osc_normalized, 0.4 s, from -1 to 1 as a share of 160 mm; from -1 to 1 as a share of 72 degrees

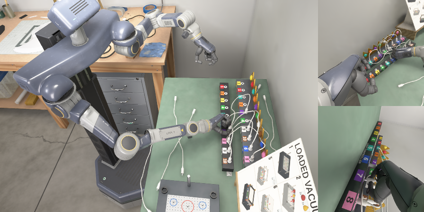R 657 187 52, 87 20 -46, -19 98 7, 1, tips 16 34 106, 19 56 108, 6 45 63, -10 43 56, -22 42 51. L 440 350 259, 5 -26 -97, -98 -17 0, 17, tips 17 -25 107, 17 -69 107, 7 -44 74, -10 -40 66, -21 -39 59. Base. Camera 792 -530 1032, -41 53 -74, 85 51 -11

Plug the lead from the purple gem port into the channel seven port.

[-0.016, -0.015, 0.005, 0.000, 0.000, 0.000, 0.99, 0.011, 0.034, -0.026, 0.012, -0.032, -0.026, 0.000, 0.000, 0.000, 0.000, 0.000, 0.000, 0.000, 0.000, 0.000, 0.000, 0.000, 0.000, 0.000, 0.000, 0.000, 0.64, 0.000, 0.000, 0.000, 0.000, 0.000, 0.000, 0.000, 0.000, 0.000, 0.000, 0.000, 0.000, 0.000, 0.000, 0.000, 0.000, 0.000, 0.000]
